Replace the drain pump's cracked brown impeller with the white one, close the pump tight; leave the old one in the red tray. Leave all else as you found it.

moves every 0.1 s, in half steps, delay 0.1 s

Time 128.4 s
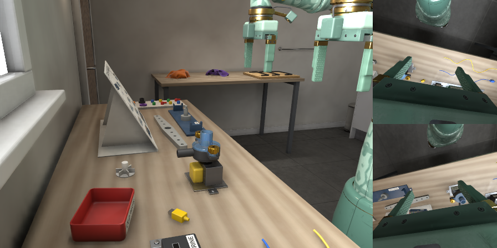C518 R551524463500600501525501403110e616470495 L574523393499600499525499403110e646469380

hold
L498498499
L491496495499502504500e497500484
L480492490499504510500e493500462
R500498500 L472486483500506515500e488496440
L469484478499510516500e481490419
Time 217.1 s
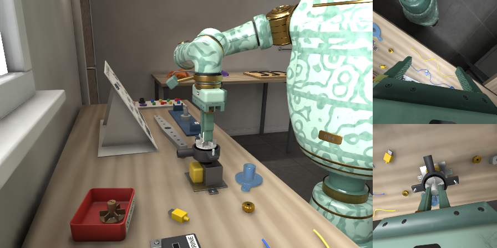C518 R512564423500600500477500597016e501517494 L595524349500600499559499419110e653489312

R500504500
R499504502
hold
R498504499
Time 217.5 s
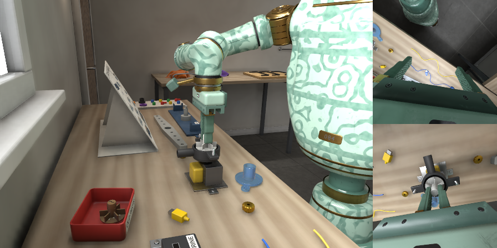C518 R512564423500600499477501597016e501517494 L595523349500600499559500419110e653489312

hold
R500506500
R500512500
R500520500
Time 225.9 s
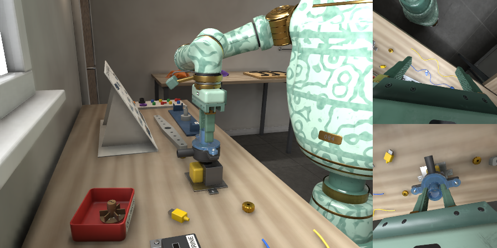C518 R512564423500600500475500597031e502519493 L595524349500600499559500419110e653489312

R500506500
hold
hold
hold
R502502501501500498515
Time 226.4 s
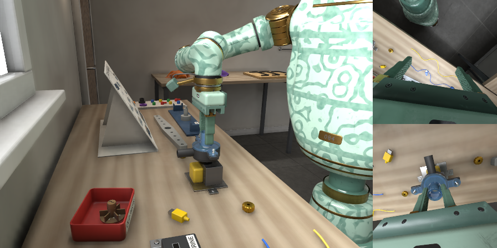C518 R512564422500600499475500597031e502520493 L595524349500600499559500419110e653489312

hold
hold
hold
R500496500
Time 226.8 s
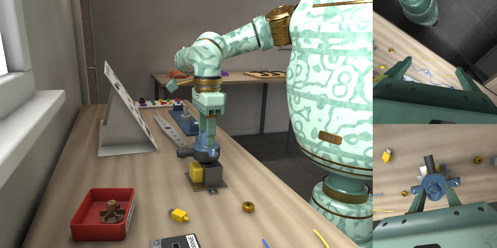C518 R512565423500600500475500597046e502520493 L595524349500600499559499419110e653489312

R499474502
R500448500
R505420494500494500500
R511412483500486500500
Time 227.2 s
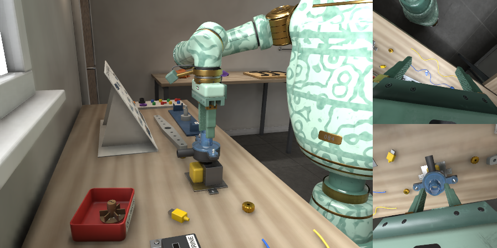C518 R512555422500600500474500596046e499513492 L595523349500600499559499419110e653489312

R531452456500470500500
R548508428500458500492
R557546415500452500500e523554402
R555558416500450500500e535566407
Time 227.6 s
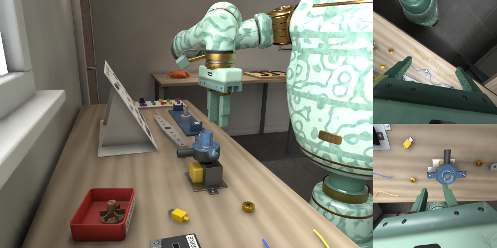C518 R521553409500600500449500586038e500513476 L595524349500600499559499419110e653489312

R555566421498450499500e544574417
R552572424497450500500e552576426
R543582435497450500500e561582441
R533588450497452500500
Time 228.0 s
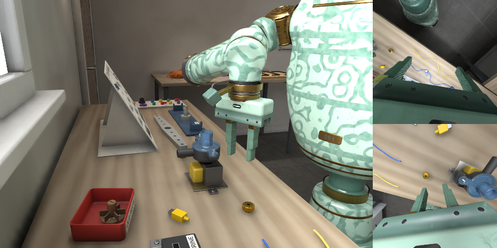C518 R531568393500600501421500562038e511528460 L595524349500600499559499419110e653489312

R520582472497470500500
R508566491499488502500
R501538498
R500514500
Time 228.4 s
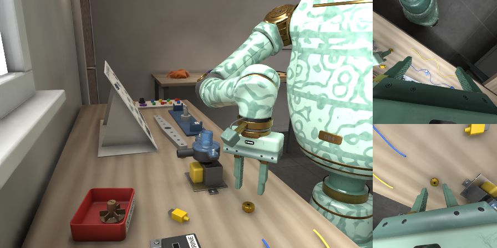C518 R533581389500600501413500550038e519539459 L595523349500600499559499419110e653489312

hold
hold
R500524500
R500546500
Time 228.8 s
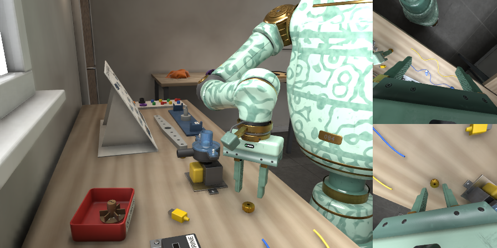C518 R533583389500600500414500550038e519540459 L595523349500600499559500419110e653489312

R500548500
R500534500
R502518501
hold
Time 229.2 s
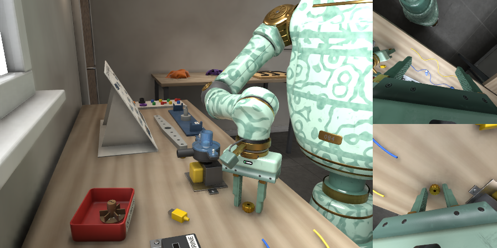C518 R533591389500600500414500550038e523544460 L595524349500600499559499419110e653489312

R500500500
R500500500500500500462
hold
hold
hold
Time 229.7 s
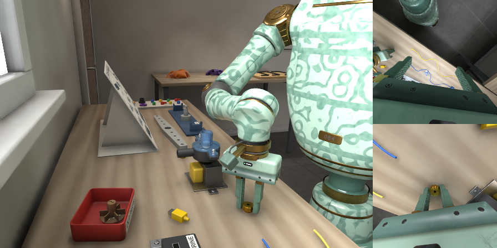C518 R533591389500600500414500550025e523544460 L595524349500600499559500419110e653489312

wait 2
R497478503e496496502
R495454506498494499500
R484426520500476500500
R471410533500456500500
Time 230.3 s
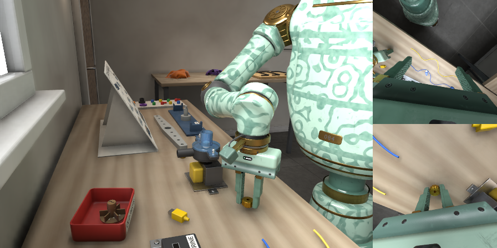C518 R533585390500600500412500547025e519540461 L595524349500600499559500419110e653489312

R459404547500446500500
R449404556500444500500
R444410563502446501500
R444426563503448500500
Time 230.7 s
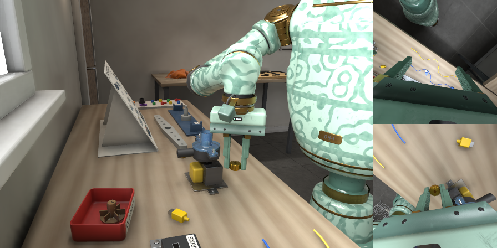C518 R523565400500600499401500511025e507528470 L595524349500600499559500419110e653489312

R457470550501456498500
R473512533501466498500e499510536
R487522515502482501500e503512518
hold
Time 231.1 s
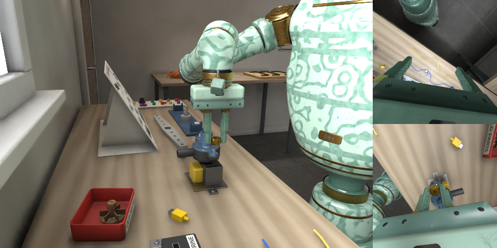C518 R516561409501600500402501482025e506527478 L595523349500600499559500419110e653489312

hold
hold
R502500501500464500500
R502502501498430499500
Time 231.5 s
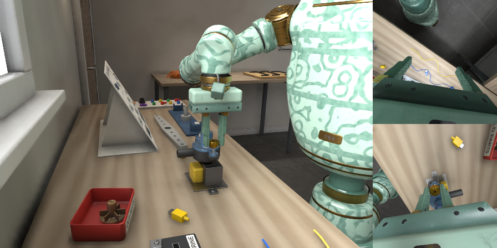C518 R515562409500600500402500479025e506528478 L595524349500600499559500419110e653489312

R502504501498416499500
R500504500500422500500
R500508500500450500500
R502512501500480500500
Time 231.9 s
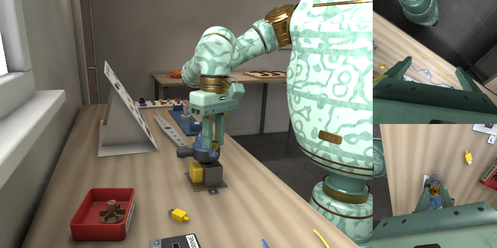C518 R515563409500600500429500430025e508532477 L595523349500600499559499419110e653489312

R502512501e511518499
R500510500499508502500
R500506500500548500500
R500506500500592500500
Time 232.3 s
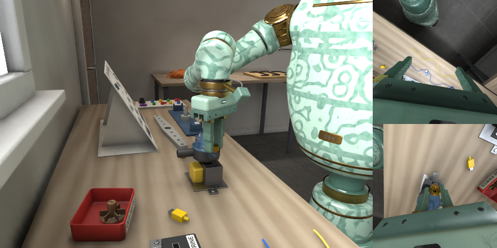C518 R516565409500600499427500431025e509534477 L595523349500600499559500419110e653489312

R500506500503614500500e484476507
R500506500503620500500
R500506500501622498500
R500506500500620500500e488476506
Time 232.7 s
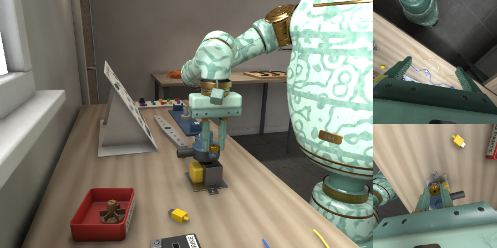C518 R515565409500600500400500505025e505527479 L595523350500600499559499419110e653489312

R500506500501620498500
R500506500501620498500
R500504500501620498500e490476502
R500504500501620498500
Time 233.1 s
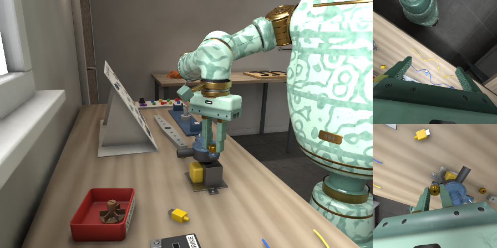C518 R515565409500600499438500579025e503522480 L595523350500600499559499419110e653489312

R498504499501620498500
R498504499501620498500
R497504500501622498500e492480501
R497504500503622500500
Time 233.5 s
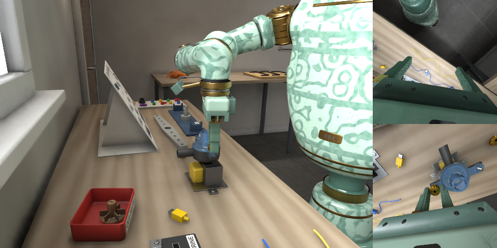C518 R515565409500600499519501598025e501516480 L595523350500600499559499419110e653489312

R497504500503620500500
R497504500500620500500
R497504500500620500500
R499504502503620500500e497482497
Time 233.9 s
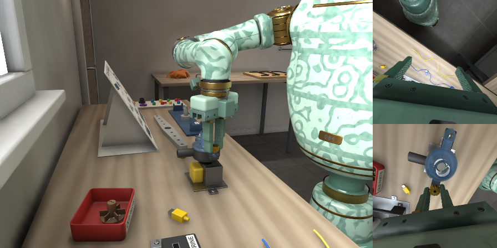C518 R515565409500600499587500549025e499511480 L595523349500600499559499419110e653489312

R499504502501622498500
R499504502501622498500
R499504502501620498500
R499504502501620498500
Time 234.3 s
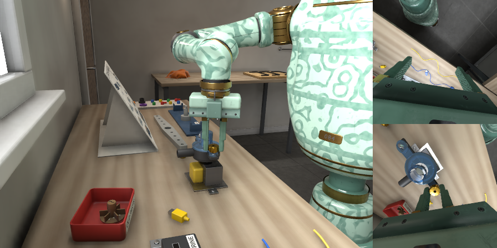C518 R516565409500600500594500466025e498506479 L595523349500600499559500419110e653489312

R499504502501620498500
R499504502500622500500
R499504502500622500500e498484499
R499504502501612498500
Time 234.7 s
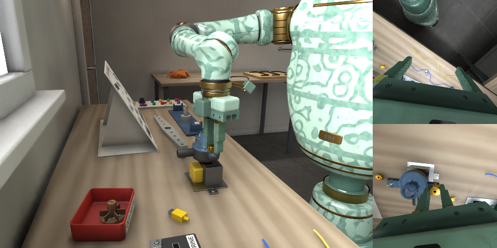C518 R516565409500600499535500406025e498501479 L595523349500600499559500419110e653489312

R499504502500572500500
R499504502500530500500
hold
hold
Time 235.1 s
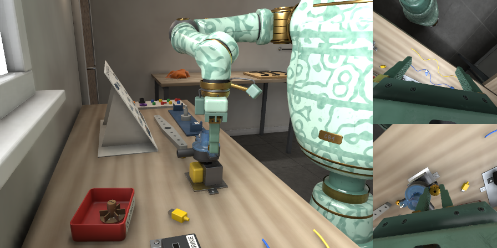C518 R516565409500600499493499400025e498499479 L595523349500600499559500419110e653489312

hold
R499504502500494500510
R499504502500454500507
R499502502500412500500
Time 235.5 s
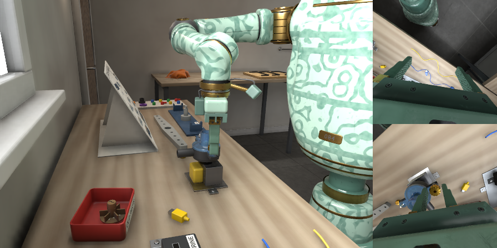C518 R515565409500600500506500400032e498500479 L595524349500600499559500419110e653489312

R502498501500392500500
R502498501500388500500
R502498501500386500500
R500500500500386500500
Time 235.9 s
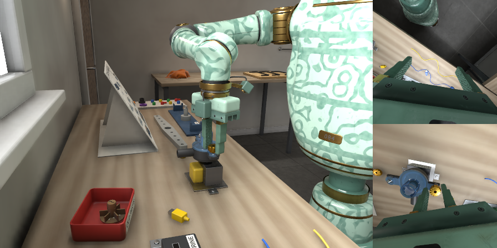C518 R515565409500600500576500436032e498504479 L595523349500600499559500419110e653489312

R500500500499386502500e505530504
R502500501499386502500
R502498501500386500500
R500498500500386500500
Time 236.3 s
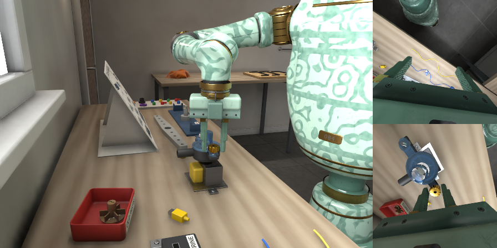C518 R515565410500600500599500513032e499510480 L595523349500600499559500419110e653489312

R500500500500388500500
R500500500500388500500
R500498500499386502500e507528501
R502498501497386500500
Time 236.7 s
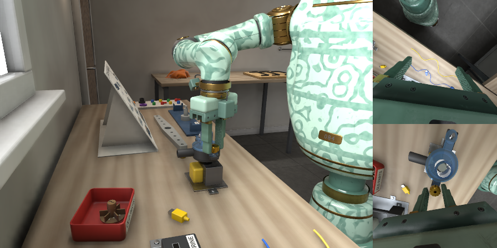C518 R515565409500600500557500582032e500514480 L595524349500600499559500419110e653489312

R502500501500386500500
R500500500500386500500
R501500498499386502500e510528498
R500498500497386500500
